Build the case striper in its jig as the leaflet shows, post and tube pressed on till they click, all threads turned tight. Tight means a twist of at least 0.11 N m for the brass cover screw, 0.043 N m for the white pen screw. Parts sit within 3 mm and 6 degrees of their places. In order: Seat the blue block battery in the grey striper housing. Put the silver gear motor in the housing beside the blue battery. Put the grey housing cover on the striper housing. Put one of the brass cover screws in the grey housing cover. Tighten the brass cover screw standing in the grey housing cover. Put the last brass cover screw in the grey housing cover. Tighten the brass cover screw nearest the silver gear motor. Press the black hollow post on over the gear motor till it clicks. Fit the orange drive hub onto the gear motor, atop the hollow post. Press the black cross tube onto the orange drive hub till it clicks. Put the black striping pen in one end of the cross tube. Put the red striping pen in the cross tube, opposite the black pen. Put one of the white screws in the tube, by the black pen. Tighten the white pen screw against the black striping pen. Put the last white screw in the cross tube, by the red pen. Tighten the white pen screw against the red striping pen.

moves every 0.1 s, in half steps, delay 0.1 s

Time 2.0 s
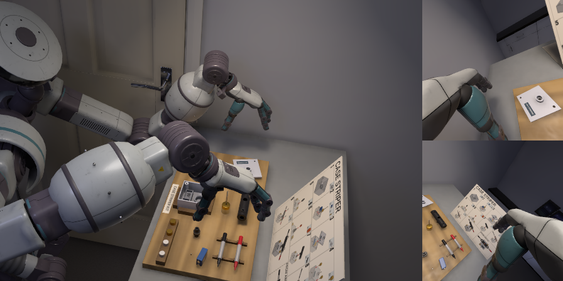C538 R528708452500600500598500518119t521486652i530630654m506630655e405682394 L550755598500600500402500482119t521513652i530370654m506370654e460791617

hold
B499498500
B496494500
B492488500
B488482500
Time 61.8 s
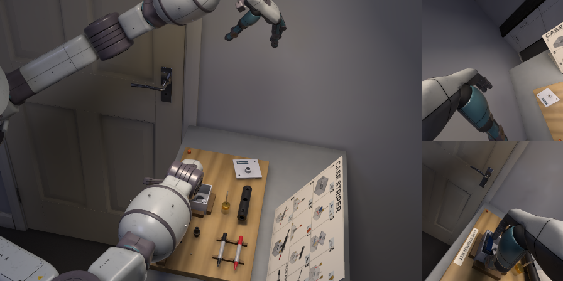C538 R504768525504598519522481596029t521524653i522592654m509556579e455711386 L545668590479593530403485479119t521514652i530370654m506370654e440675590

hold
R500500500
R502500500502500500500
hold
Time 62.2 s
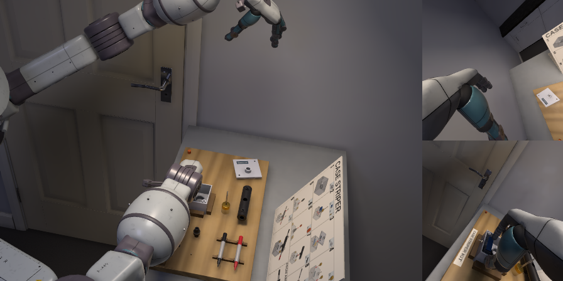C538 R504768525504598521522478595029t521524653i522592654m509556579e454712385 L545668590479593530403485479119t521514652i530370654m506370654e440675590

hold
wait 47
R500500500t502522496i503480496
R500502500500502500500t503531492i504471492
Rt503532492i504470492
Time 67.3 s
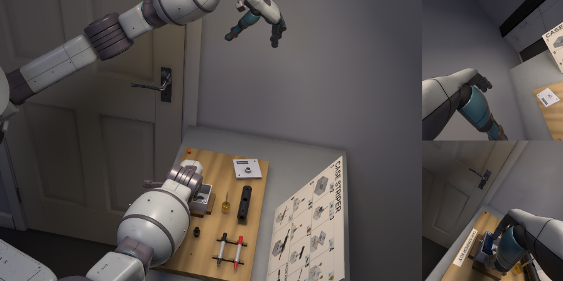C538 R505768525504597522522478595029t521524653i522592654m509556579e454713385 L545668590479593530403485479119t521514652i530370654m506370654e440675590

Rt504533491i505468491
R502500498
R502500498502502500500
hold
R502500498502502498500
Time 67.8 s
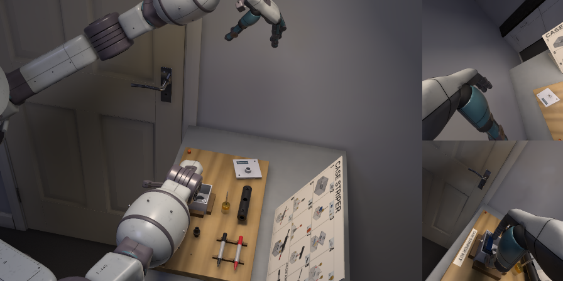C538 R505768525504597523523477595028t521526653i522592655m509556579e454713384 L545668590479593530403485479119t521514652i530370654m506370654e440675590

R502500500502500498500
R500500500
R500500500502502500500
hold
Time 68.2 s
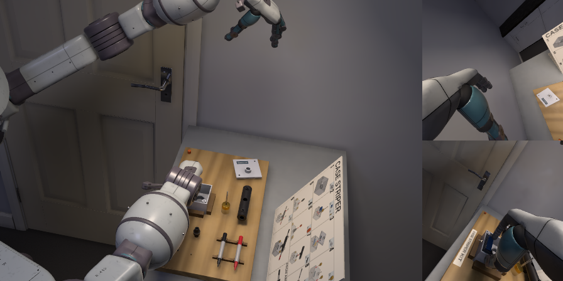C538 R505768525505597524522475594028t521526653i522592655m509556579e454714383 L545668590479593530403485479119t521514652i530370654m506370654e440675590

hold
R502500500
hold
hold
hold
hold
hold
hold
hold
hold
hold
hold
Rt503531492
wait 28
Rt504531492
hold
hold
hold
hold
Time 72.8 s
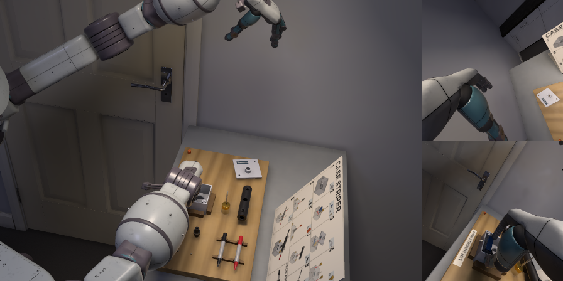C538 R505768525505597525523475594028t521526653i522592655m509556579e453714383 L545668590479593530403485479119t521514652i530370654m506370654e440675590

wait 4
R500500500
R500498498502500498500
R500498498504500499500
R500498498506502499500
R498498498506502499500
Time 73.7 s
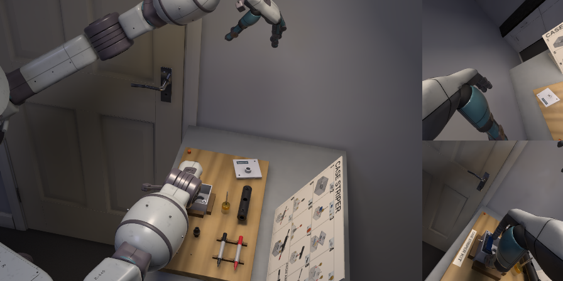C538 R505767524505596526523473594028t521526653i522592655m509556579e453715382 L545668590479593530403485479119t521514652i530370654m506370654e440675590

hold
R500498498504500499500
R500498498506500499500e494502491
R500498498506500499500
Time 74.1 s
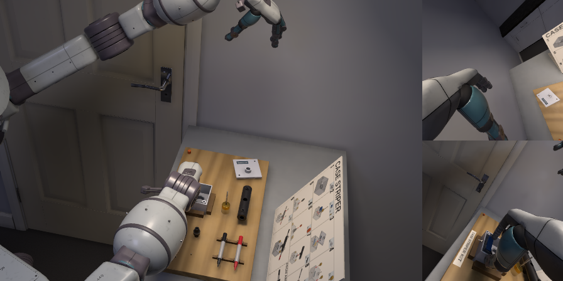C538 R505767524506595529522470593028t522526653i522592655m509556579e452716381 L545668590479593530403485479119t521514652i530370654m506370654e440675590

R500496498506502499500
R498498498506502499500
hold
hold
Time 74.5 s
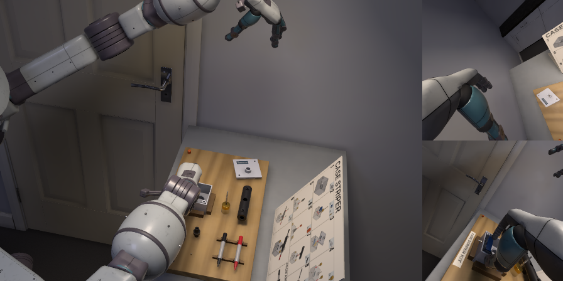C538 R504767524507594533523466591027t521526653i522592655m509556579e451717379 L545668590479593530403485479119t521514652i530370654m506370654e440675590

R500498500
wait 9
Rt502524495i503475494
R500500498t501508499i501491499
Rt500499500i500501500
R500500500500500500500
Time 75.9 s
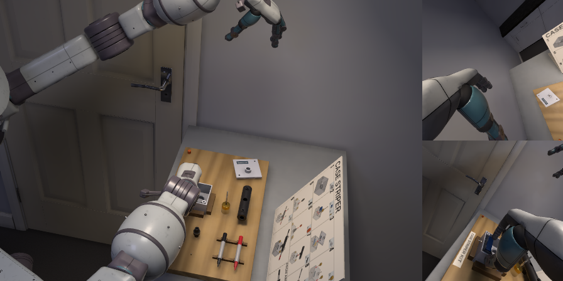C538 R504767524507594533523466591028t521526653i522592655m509556579e451717379 L545668590479593530403485479119t521514652i530370654m506370654e440675590

Rt500496500
R500500502t500498500i500504500
R500494500t500496500i500504500
R500486498t500492500i500507500m500499504
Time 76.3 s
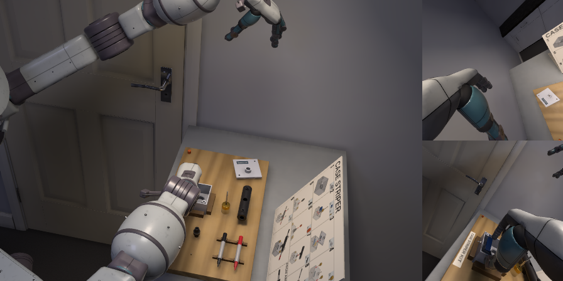C538 R504767524507594533523466591030t521524653i522593655m509556579e451718379 L545668590479593530403485479119t521514652i530370654m506370654e440675590

R500480498m500498508
R500480500i499503500m500498509
R500480502t500499500m500500508
R500482500m500501506
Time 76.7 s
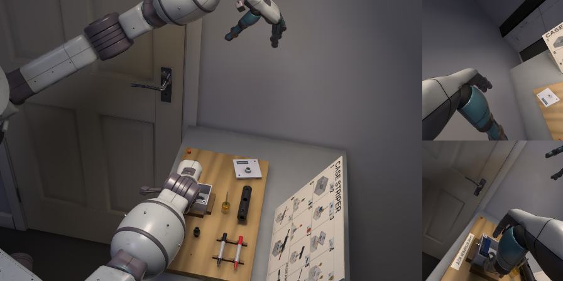C538 R504763523507594533523466591039t521517653i522599655m509554586e450717379 L545668590479593530403485479119t521514652i530370654m506370654e440675590

R500488500
Rm500500502
hold
Rm500500501
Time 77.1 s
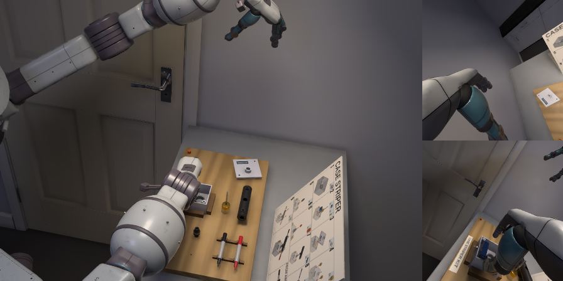C538 R504761524507594533523466591040t521517653i521600655m509554593e450716379 L545668590479593530403485479119t521514652i530370654m506370654e440675590

hold
Rt500497501i501504501m500500505
Rt500488502i505514502m498506527
Rt500478500i508522500m498535552
Rt500475498i508522498m501565552
Rt500482497i503515497m503560530
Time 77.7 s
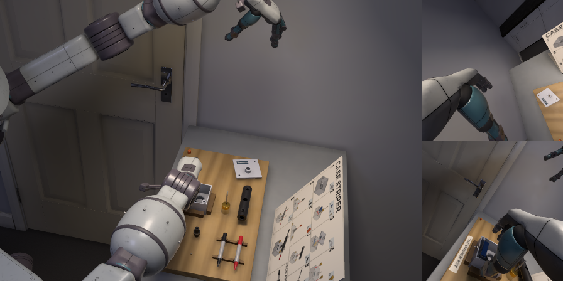C538 R504761524507594533523466591076t521500654i528619656m508573637e450716379 L545668590479593530403485479119t521514652i530370654m506370654e440675590

Ri505507498m501541507
Rm501518500
Ri503501500m500509500
hold
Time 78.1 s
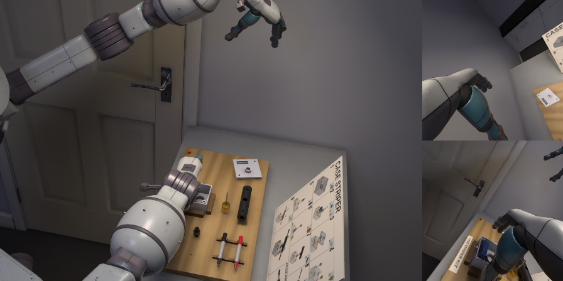C538 R504761524507594533523466591119t521486652i533629653m509629655e450716379 L545668590479593530403485479119t521514652i530370654m506370654e440675590

hold
hold
R500492500500504502500t500508501i500494501m500497499
R500486500499508506500t500511502i500490501m500494500
R502484502498514510500t500513501i500489501m500491500e501466504
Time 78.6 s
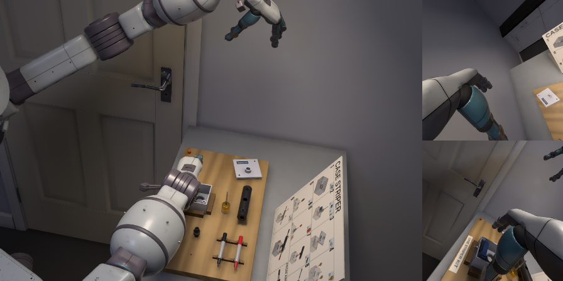C538 R504761524506594533524466591119t521488652i534628654m509629655e450715379 L545668590479593530403485479119t521514652i530370654m506370654e440675590

R501490504498520514500t500511500i500490500m500490500
R503492507495528515500t500511500i500490500m500489500
R503496507494532519500t500510500i500490500m500489500
R503496509492536521500t500510500i500490500m500489500
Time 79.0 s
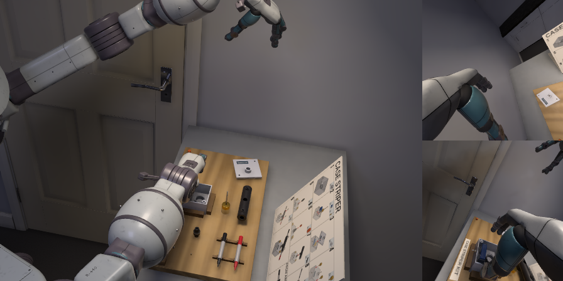C538 R505758524502595531539471587090t521504653i534613655m509617654e450708380 L545668590479593530403485479119t521514652i530370654m506370654e440675590

R503496509492540523500t500511500i500490500m500490500
R503496509490542523500t500510500i500489500m500490500e506444532
R503496509490542523500t500509500i500489500m500489500
R503494509488542522500t500508500i500489500m500489500
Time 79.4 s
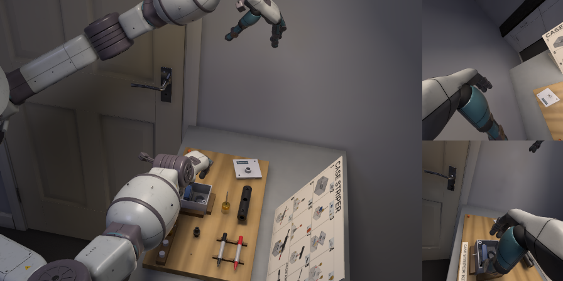C538 R505758526494596526565484574064t521517653i534600655m509603654e451698385 L545668590479593530403485479119t521514652i530370654m506370654e440675590

R504496509486544522500t500508500i500489500m500489500
R504496509484544521500t500509500i500489500m500489500e513450551
R502498511484542521500t500509500i500490500m500489500e517468550
R502496511484542520500t500510500i500494500m500489500e522486549
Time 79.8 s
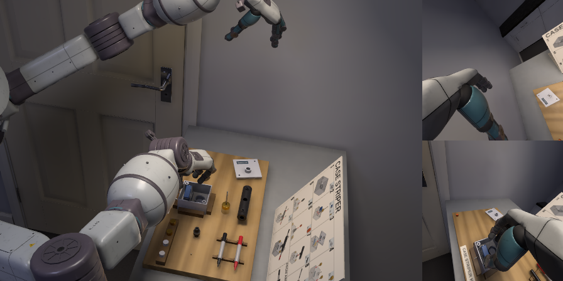C538 R505757527485597520585502552039t521527653i534585655m509589655e454689394 L545668590479593530403485479119t521514652i530370654m506370654e440675590

R503498509482542519500t500504500i500496500m500495500
R504498509482540519500t500504500m500496500
R502498511481538517500t500502499i500497499m500498499
R502498511481536515500t501511497i499494498m499494498
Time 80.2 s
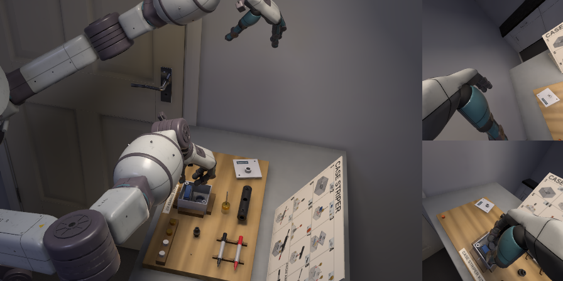C538 R505756529476596515595520524023t521535654i534579655m509580655e458685404 L545668590479593530403485479119t521514652i530370654m506370654e440675590

R503496509481534513500t500501500i500499500m500499500e521496555
R503500507483530513500t500506499i500498500m500498500e520504548
R501504504486526512500t501511497i499495499m500495498
R501508504488522510500t500497501i500502501m500502501
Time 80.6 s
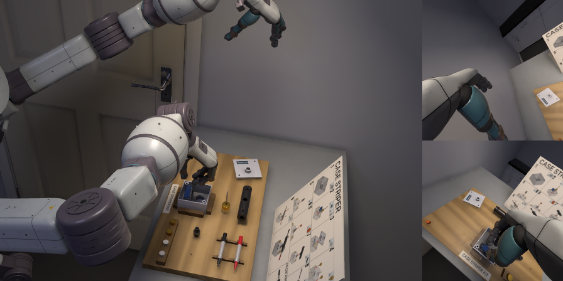C538 R506756530469595510595531497015t522541652i533575654m509576654e461683416 L545668590479593530403485479119t521514652i530370654m506370654e440675590

R501512504491516506500t499493502i501504501
R499522504493510503500i501505501
R500528502496506501500m500501500
R500522500
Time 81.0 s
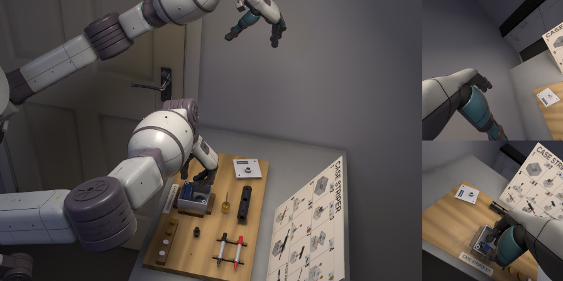C538 R505758531465593508592535483018t521539653i534577655m509578655e463682422 L545668590479593530403485479119t521514652i530370654m506370654e440675590

hold
hold
R500498500
hold
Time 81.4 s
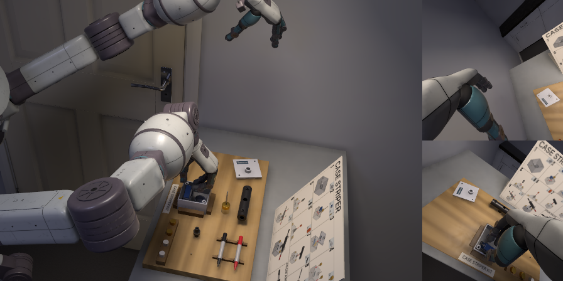C538 R506761531465593508592536482019t521538653i534578655m509578654e464683423 L545668590479593530403485479119t521514652i530370654m506370654e440675590

hold
R500510500
R500518502500498502500
R498524502
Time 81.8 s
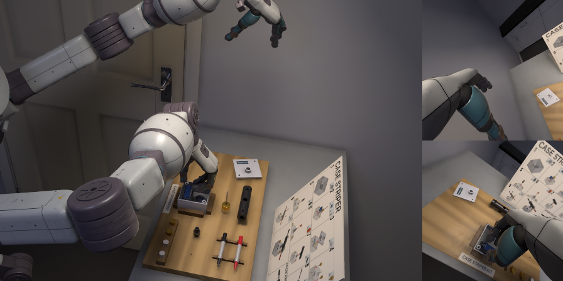C538 R506762531465593508592536482019t521538653i534578655m509578654e464684423 L545668590479593530403485479119t521514652i530370654m506370654e440675590

R500522502498500502500
R498522502498500502500
R500518502e503502507
R500514500
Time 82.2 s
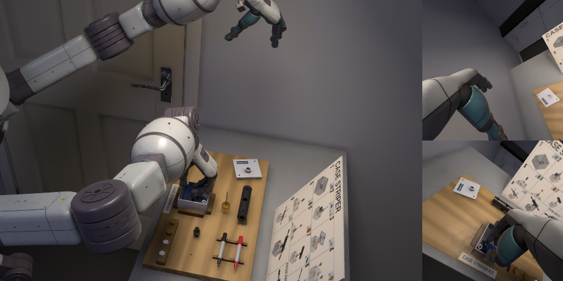C538 R505766531464593506591537482019t521538653i534578655m509578654e465686424 L545668590479593530403485479119t521514652i530370654m506370654e440675590

R500508500
R498508500
hold
hold
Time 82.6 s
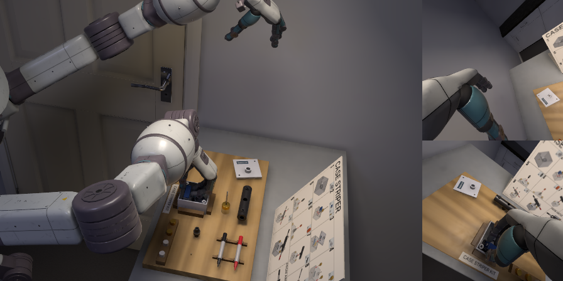C538 R505769531464593506591537482019t521538653i534578655m509578654e465686424 L545668590479593530403485479119t521514652i530370654m506370654e440675590

hold
R500498498
R501498496
R501500496
hold
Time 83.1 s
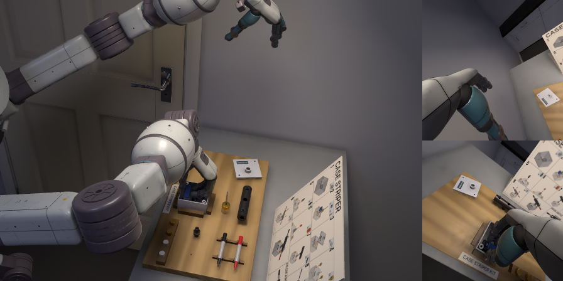C538 R505768531464593506591537482019t521538653i534578655m509578654e465686424 L545668590479593530403485479119t521514652i530370654m506370654e440675590

hold
hold
Rt500504500i500496500m500497500
Rt500506500i500494500m500495500
Ri500494500
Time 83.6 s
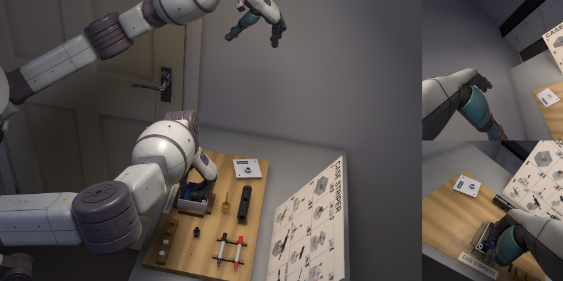C538 R505769531464593506591537482016t521540653i534576655m509576654e465686424 L545668590479593530403485479119t521514652i530370654m506370654e440675590

Rt500504499i499497499m500499499
R500500500t501511497i499495498m500496498
Rt502518494i498492497m499493497
Rt502520493i498491496m499492496
R500498500t502516495i499491497m499493497
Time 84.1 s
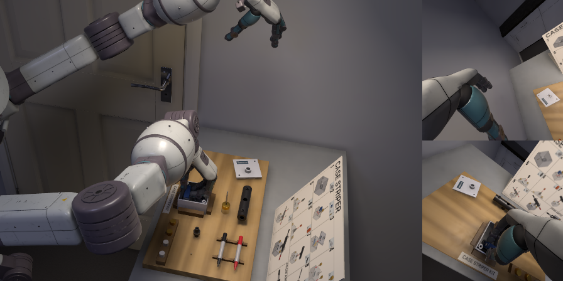C538 R505768531464593506591537482011t521542653i533574655m509574654e465686424 L545668590479593530403485479119t521514652i530370654m506370654e440675590

R500496500t502510497i500494498m500495498
R500496500t502503500i500497500m500498500
R500498502t501499501
R500496502
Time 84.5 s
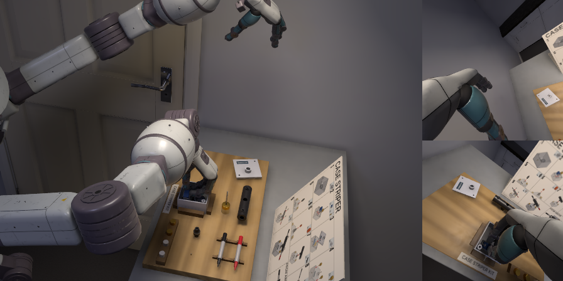C538 R506767530464593506591537482002t521549652i534571654m509572653e465686424 L545668590479593530403485479119t521514652i530370654m506370654e440675590

R498496502t501501500i500497499m500499500
R498494502m500498500
hold
hold
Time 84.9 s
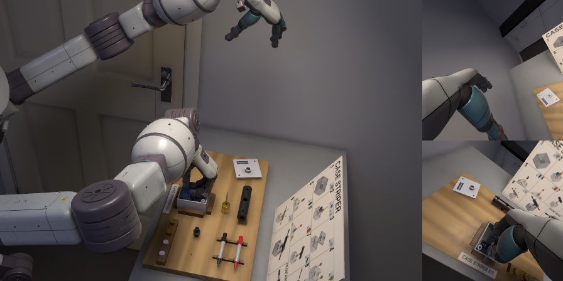C538 R505767531464593506591537482001t522549652i534571654m509571654e465686424 L545668590479593530403485479119t521514652i530370654m506370654e440675590

Rt500501500
Ri499498500
hold
Ri499497500m500499500
R500500500t500499500i500499500m501500500
Rt500494501i500504500m500504500
Rt500488502i500509500m500509501
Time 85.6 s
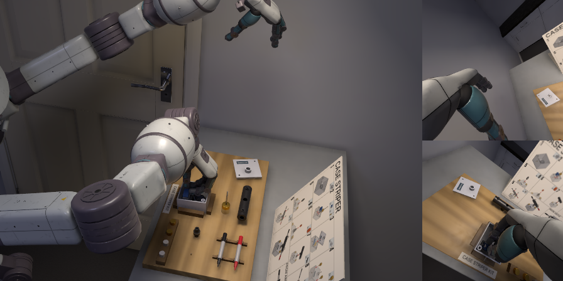C538 R505766531464593506591537482000t522550652i533569655m509570654e465686424 L545668590479593530403485479119t521514652i530370654m506370654e440675590

Rt500487501i500509500m500509501
Ri500507500
Ri500503500
Rm500501500
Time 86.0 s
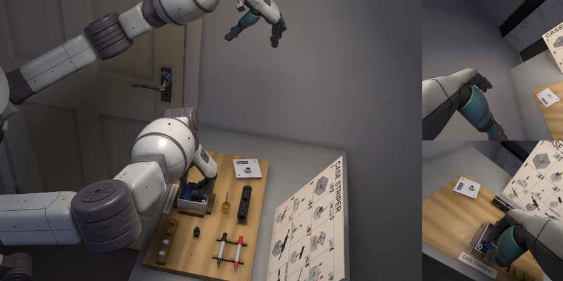C538 R505766531464593506591537482022t522537653i533579655m509579655e465686424 L545668590479593530403485479119t521514652i530370654m506370654e440675590

hold
R500494500
R500486500499500496500
R500476502498500489500
